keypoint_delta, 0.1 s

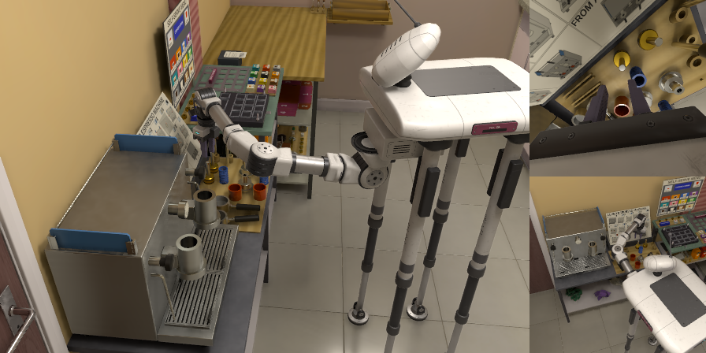R -218 1050 1665, -3 100 -1, 53 2 85, 33. Base. Camera 1211, 0 57 82, 100 0 0

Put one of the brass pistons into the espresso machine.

R489514517506501503512499499 B500500500
